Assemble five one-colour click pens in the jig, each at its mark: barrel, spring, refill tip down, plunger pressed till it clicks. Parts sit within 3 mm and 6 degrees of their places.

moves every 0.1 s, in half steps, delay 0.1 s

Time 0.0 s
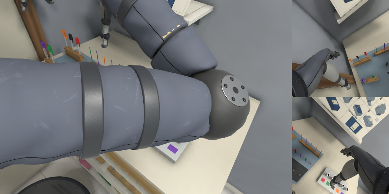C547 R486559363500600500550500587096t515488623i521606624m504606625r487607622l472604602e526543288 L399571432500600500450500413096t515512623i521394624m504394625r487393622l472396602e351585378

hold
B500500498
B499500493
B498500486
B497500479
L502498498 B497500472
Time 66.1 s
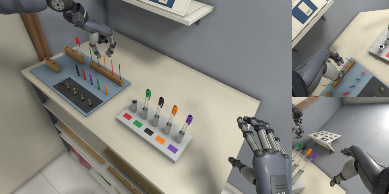C547 R565593303493542590497409542096t515488623i521606624m504606625r487607622l472604602e551566180 L466594393502600497417500445021t515471624i524435626m507435625r490460566l479461559e368545357

L423506580502476502500
L421506582502476502500
L421506582502474502500
L423504580502474502500
L428504573502478502500
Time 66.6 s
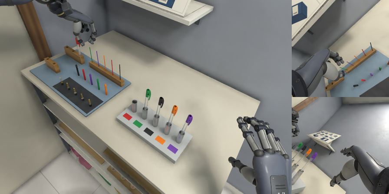C547 R565593303493542590497409542096t515488623i521606624m504606625r487607622l472604602e551566180 L443596417501600499433500426021t515471624i524435626m507435625r490460566l479461559e360542354

L435504566502480502500
L453504549500484500500
L470502531500490500500
L486500514
L495500505
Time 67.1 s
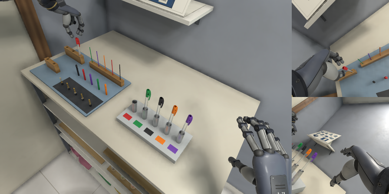C547 R565593303493543590497409542096t515488623i521606624m504606625r487607622l472604602e551566180 L430597431500600499444500417021t515471624i524435626m507435625r490460566l479461559e360542354

hold
hold
L504510497
L506522497502500500500
L504536497
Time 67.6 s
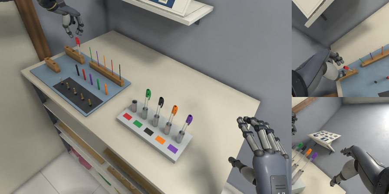C547 R565593303493542590497409542096t515488623i521606624m504606625r487607622l472604602e551566180 L430598431500600500444500417021t515471624i524435626m507435625r490460566l479461559e360542354

L502542498e504508501
L500538500e507506503
L500528500
L500516500
hold
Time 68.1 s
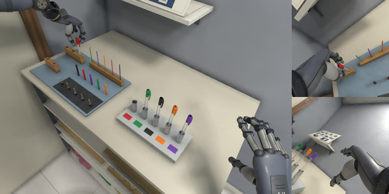C547 R565593303493543590497409542096t515488623i521606624m504606625r487607622l472604602e551566180 L430607431500600500444500417021t515471624i524435626m507435625r490460566l479461559e361545354

hold
Lt500496500i500506499m500504500
Lt500495500i500507499m500505500
Li500506500m500505500
Lt500496500i500505500m500505500
Lt500496500i500505500m500505500
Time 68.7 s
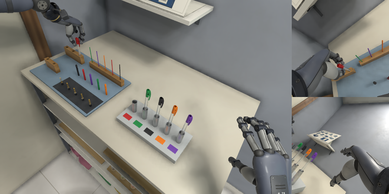C547 R565593303493543590497409542096t515488623i521606624m504606625r487607622l472604602e551566180 L430607431500600500444501417011t515467624i524441626m507440625r490460566l479461559e362545354

Lt500496500i499506500m500505500
Lt500496500i499505500m500505500
Lt500501500m500505500
Lt500497499m500501499
Lt500494498i500502499r500499498l500500498
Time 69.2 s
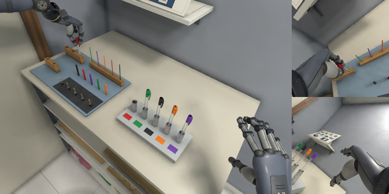C547 R565593303493542590497409542096t515488623i521606624m504606625r487607622l472604602e551566180 L430607431500600500444501417003t515465625i524447626m507446626r490460566l479461559e362545354

Lt500492498i500503499m499501499r500500497
Ll501500497
Lt501495499m500503499r500500497l501499498
hold
hold
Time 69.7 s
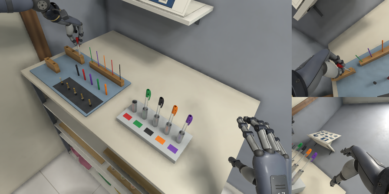C547 R565593303493542590497409542096t515488623i521606624m504606625r487607622l472604602e551566180 L430607431500600500444501417001t515462624i524448626m506445626r490460562l479461556e362545354

L500486500
L500468500
L500442500
L505428495500502500500
L526438472500510500500
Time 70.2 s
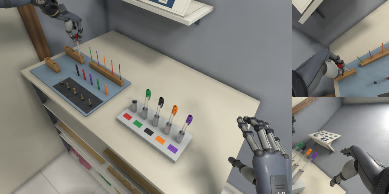C547 R565593303493543590497409542096t515488623i521606624m504606625r487607622l472604602e551566180 L430601431500600500444501417001t515463624i524448626m507445626r490460561l479460556e360543354

L549462446500518500500
L564482430500522500500
L570490423500526500500
L573494420500526498500
L573494420500526498500e513502506
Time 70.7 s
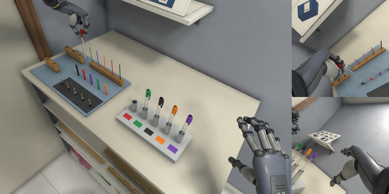C547 R565593303493542590497409542096t515488623i521606624m504606625r487607622l472604602e551566180 L443591417500600501432501427001t515463624i524448626m507445626r491460561l479460556e359541354

L573494420500526498500e520502509
L573494420500528500500e524506511
L573494420500528500500
L573494420500526498500
L571494421500526498500
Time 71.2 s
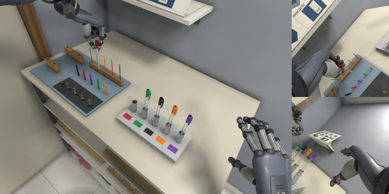C547 R565593303493542590497409542096t515488623i521606624m504606625r487607622l472604602e551566180 L462590395501600501416502446001t515463624i524448626m507445626r490460561l479460556e365543356

L571494421500526498500
L573494420500526500500
L573494420500526500500e557512514
L573494420500526498500e559508514
L572494423500526498500
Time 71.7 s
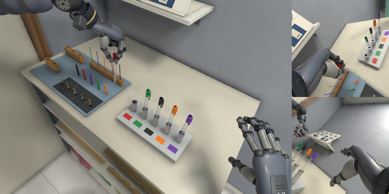C547 R565593303493543590497409542096t515488623i521606624m504606625r487607622l472604602e551566180 L482588374502600501405503468001t515463624i524448626m507445626r490460561l479460556e378547360

L564494430500524498500
L554496440500520498500
L540502454498516500500
L526504470500510500500
L512504486
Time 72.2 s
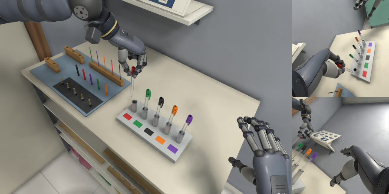C547 R565593303493543590497409542096t515488623i521606624m504606625r487607622l472604602e551566180 L497587356503600500401503487001t515463624i524448626m507445626r491460561l479460556e393550361

L503502495500502498500
hold
hold
L498514502498498498500
L499530504
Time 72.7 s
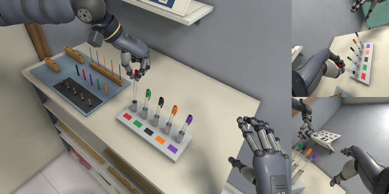C547 R565593303493543590497409542096t515488623i521606624m504606625r487607622l472604602e551566180 L499588354504600500401504490001t515463624i524448626m507445626r491460561l479460556e394551361

L498546502498500498500m499504498r499499499l500500499
L498552502
L500546500
L504530499501500504500t501497499i499501499m500503499
L504514499t500499500i500501500m500501500
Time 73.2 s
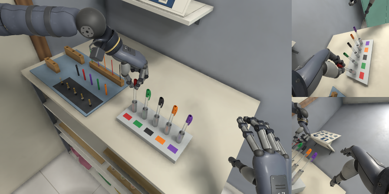C547 R565593303493543590497409542096t515488623i521606624m504606625r487607622l472604602e551566180 L499599355505600499401505489000t515463624i524449626m506446625r490459560l479460555e393555359

L502504500t500501500i500499500m500499500
Lt500502500i500498500m500497500
Lt500503500i500496500m500496500
Lt500504500i500495500m500495500
Lt500508500i500487500m500492500r500500502l500500502
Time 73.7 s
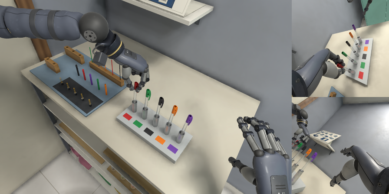C547 R565593303493542590497409542096t515488623i521606624m504606625r487607622l472604602e551566180 L499601355503600499401503489005t516465625i524446626m506443625r490459560l479460555e394556359

Lt500505500i500490500
Lr500500503
Li499499500l500500502
Lr500500502
Lr500500502
Ll501500501
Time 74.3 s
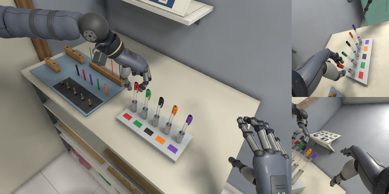C547 R565593303493542590497409542096t515488623i521606624m504606625r487607622l472604602e551566180 L499601355503600499401503489021t515471625i523435626m506435625r490459565l478460559e394556359

Lr500501501
Lr500501501l501501501
L498498500
L498490500
L500478500
L500462500
L500450500e501472510
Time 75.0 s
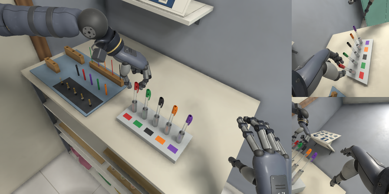C547 R565593303493543590497409542096t515488623i521606624m504606625r487607622l472604602e551566180 L499597355503600499401503489021t515471625i523435626m506435625r490460566l479461560e394555359

L500444500
L500446500
L500458500
L500472500
L500484500
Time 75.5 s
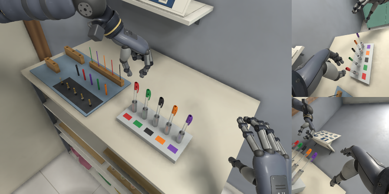C547 R565593303493542590497409542096t515488623i521606624m504606625r487607622l472604602e551566180 L499584355503600499401503489021t515471625i523435626m506435625r490460566l479461560e395548362

hold
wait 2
Lt499502500i500498500
Lt499510501i499488502m500508494
Lt499524502i497474502m499519477
Lt500531500i495469499m500520461
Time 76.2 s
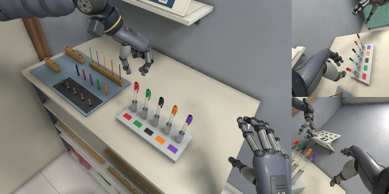C547 R565593303493542590497409542096t515488623i521606624m504606625r487607622l472604602e551566180 L499583355503600499401503489029t515478625i523427627m506441621r490460566l479461560e395548362

Lt501530497i495473496m500511464
Lm501501477
Li496494498m501501490
Lm500501494
Lm500500496
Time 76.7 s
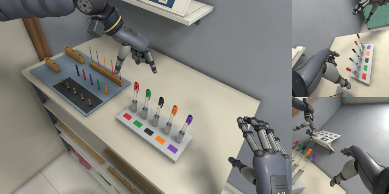C547 R565593303493542590497409542096t515488623i521606624m504606625r487607622l472604602e551566180 L499583355503600499401503489071t515512623i515395624m506457576r490460566l479461560e395548362

L500494500t500492501i500508501
L500480500t500489501i500511501
L500462500t500487501i500512501
L502446498t500489496i500513491
L502444498t500489490i500513486
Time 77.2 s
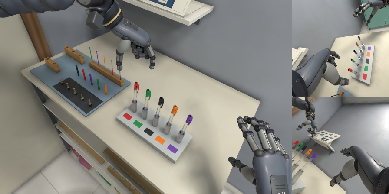C547 R565593303493543590497409542096t515488623i521606624m504606625r487607622l472604602e551566180 L499578355503600499401503489052t515499624i515408625m506456574r490460566l479461560e395546362

L500454500t500488483i501511484
L498474500t500490486i501510491
Lt501488492i502510496
L500498500t501489497i501509499
Lt502489499
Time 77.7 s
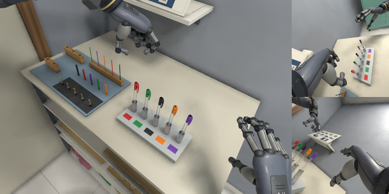C547 R565593303493542590497409542096t515488623i521606624m504606625r487607622l472604602e551566180 L499570355503600499401503489023t516480607i517429608m506456574r490460566l479461560e397542363

Lt501492500i501505500
Li501505500
L500502502498500498500t499505499i500504499
L499504506497498496500t500498497i502510496m500500498r500500498l500500498
L500508512499496494500t500499500i500501500m500500501r500499500l500500501
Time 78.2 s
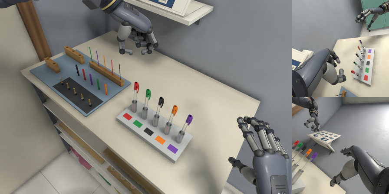C547 R565593303493542590497409542096t515488623i521606624m504606625r487607622l472604602e551566180 L500570355504600498401504489011t517473605i518438606m506456573r490460565l479461559e396543363

L501510518501496492500m500500501r500500501l500500501
L500514524500494488500t500500501i499499501m500500501r500500501l500500501
L496518531500492486500t500499500i499498501e474532490
L493524537500490484500e470538486
L488528544501488482500e465536485
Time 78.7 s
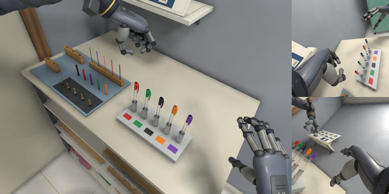C547 R565593303493542590497409542096t515488623i521606624m504606625r487607622l472604602e551566180 L500574363516599498403515482008t517470606i518437608m506456574r490460566l478461560e391549361

L483530551503486481500e459536482
L476534558505484481500e454538478
L467538564507484481500e450536475
L457540565512484482500e445538470
L447542568515482482500e440534466
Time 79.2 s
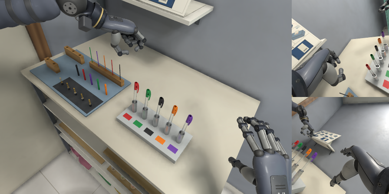C547 R565593303493543590497409542096t515488623i521606624m504606625r487607622l472604602e551566180 L493584379532594507410533471008t517469606i518436608m506456574r490460566l478461560e378559355

L437544568518482483500e436528463
L427544567520484487500e436522461
L417542565525486490500e433516459
L409540558529488492500e433510457
L404534550532492495500e433502457
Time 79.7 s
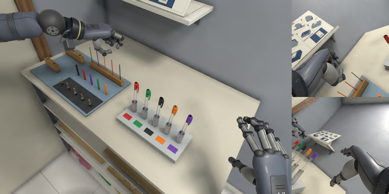C547 R565593303493543590497409542096t515488623i521606624m504606625r487607622l472604602e551566180 L473595397540586531419550468008t517469606i518436608m506456574r490460566l478461560e360564345

L403530543532496499500
L402524533535498503500
L404518522535504505500
L411514513538510509500
L418508508538514513500
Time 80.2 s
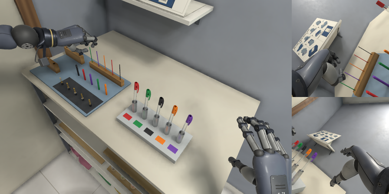C547 R565593303493542590497409542096t515488623i521606624m504606625r487607622l472604602e551566180 L450600406540574554419556484008t517469606i518436608m506456574r490460566l478461560e347560336

L425504501541516516500
L433500496541520518500
L442500490539524520500e471466482
L451498485537526521500
L460500478535528519500
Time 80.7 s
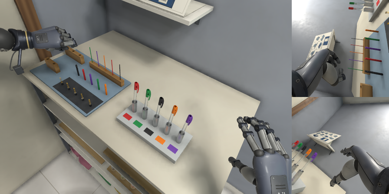C547 R565593303493542590497409542096t515488623i521606624m504606625r487607622l472604602e551566180 L432599406542557571411542519008t517469606i518436608m506456574r490460566l478461560e336551330

L466502475531530520500e483464494
L472504474527532518500e488466498
L478504471525532517500e492470501
L483504470520530515500e494470503
L485506470516528514500
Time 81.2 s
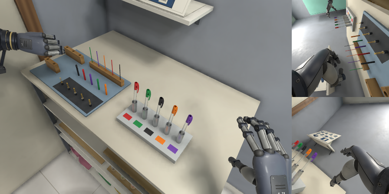C547 R565593303493542590497409542096t515488623i521606624m504606625r487607622l472604602e551566180 L424600398555544571418516555008t517469606i518436608m506456574r490460566l478461560e331541328

L488506471514526512500
L490506475512524510500
L493506479509520509500
L493506483507516507500
L496504486505512505500
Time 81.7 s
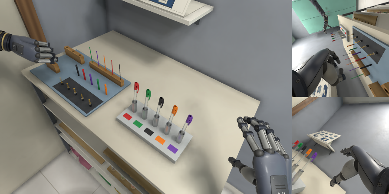C547 R565593303493542590497409542096t515488623i521606624m504606625r487607622l472604602e551566180 L422601391565542563429503570008t517469606i518436608m506456574r490460566l478461560e331536330

L497502490505508503500
L497500494502504502500
L500500498500502500500
hold
L500500500
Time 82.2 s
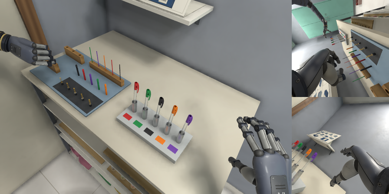C547 R565593303493542590497409542096t515488623i521606624m504606625r487607622l472604602e551566180 L421602390567542561433500574008t517469606i518436608m506456574r490460566l478461560e331535330

hold
L500504498
L500516500
L500532502
L500550500
